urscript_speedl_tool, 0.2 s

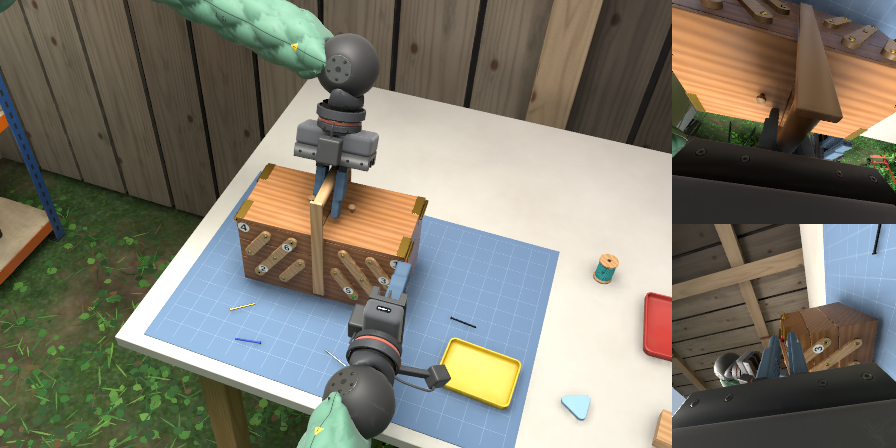R 93 743 626, 31 0 95, 0 100 0, 12. L -12 716 736, -14 90 -41, 95 0 -32, 16. Camera 880, 0 71 70, 100 0 0

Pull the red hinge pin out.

speedl(in_tool([0.003, 0.001, 0.000, 0.00, 0.00, 0.00]), a=5) # right
rq_move(212) # right
speedl(in_tool([0.001, 0.000, 0.000, 0.00, 0.00, 0.00]), a=5) # left
rq_move(255) # left
